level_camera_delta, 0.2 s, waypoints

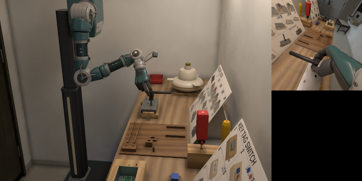R 71 578 1531, 38 92 -7, -16 -1 -99, 13, tips 15 33 124, 24 60 125, 6 61 125, -10 43 56, -22 41 51. Base. Camera 693, -1 35 94, 100 2 0

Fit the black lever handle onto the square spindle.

R500505500500500500487t502520492i498491496m500490495r500500500l501499501 B500499500
